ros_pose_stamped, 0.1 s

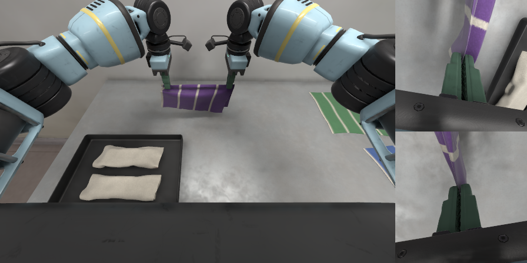R 630 -121 983, 0 0 -100, 100 1 0, 2. L 627 115 983, 0 0 -100, -100 0 0, 3. Base. Head 0 55. Camera 182 0 1310, 57 0 -82, 0 -100 0
right_pose: {position: {x: 0.6304, y: -0.1215, z: 0.9826}, orientation: {x: -0.705, y: -0.709, z: -0.002, w: 0.001}}
right_gripper: {position: 0.0024}
left_pose: {position: {x: 0.6271, y: 0.1149, z: 0.9833}, orientation: {x: 0.707, y: -0.707, z: 0.000, w: 0.003}}
left_gripper: {position: 0.0029}
base: {forward: 0.0000, left: 0.0000, turn_left: 0.000}
head: {pan: -0.001, tilt: 0.960}

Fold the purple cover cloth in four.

right_pose: {position: {x: 0.6305, y: -0.1221, z: 0.9824}, orientation: {x: -0.705, y: -0.709, z: -0.001, w: 0.000}}
right_gripper: {position: 0.0028}
left_pose: {position: {x: 0.6273, y: 0.1147, z: 0.9832}, orientation: {x: 0.708, y: -0.707, z: -0.001, w: 0.002}}
left_gripper: {position: 0.0033}
base: {forward: -0.0067, left: -0.0313, turn_left: 0.000}
